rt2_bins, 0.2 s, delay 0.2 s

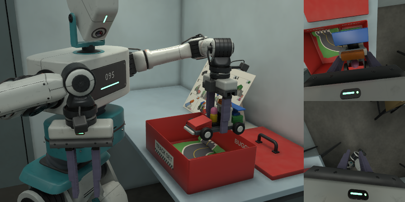R 311 -332 964, 0 0 -100, -85 -52 0, 36. L 459 167 972, 0 -1 -100, 78 -63 0, 71. Base. Camera 736 -811 1375, -45 84 -30, 88 47 -1

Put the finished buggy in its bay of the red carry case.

0 128 128 128 128 128 128 184 128 128 128 128 128 128 133 127 128 128
